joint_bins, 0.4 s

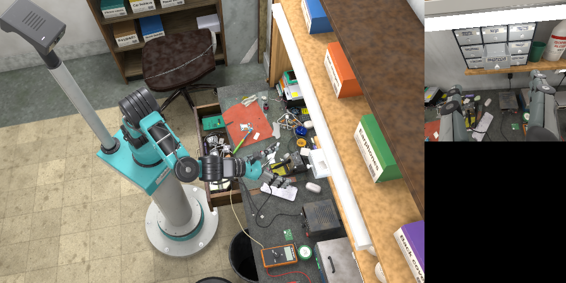R joints 106 23 102 -56 0 61, 120 -578 107, 68 -67 -31, -70 -71 -1, 106, tips 0 -64 122, 19 63 124, 0 63 123, -19 63 124. Camera -358 -799 1135, 36 38 -85, 59 -80 -10

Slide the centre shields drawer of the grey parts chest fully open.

done
